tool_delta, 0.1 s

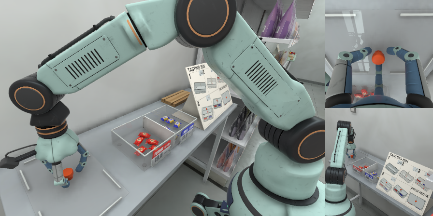R -239 388 293, 1 100 0, -34 1 94, 42, tips 0 -28 147, 25 15 146, -25 15 147. Base. Camera 413, 4 47 88, 100 -8 0

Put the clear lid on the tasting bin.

R500500500500500500491t500506500i496498500m504497500 B500500500
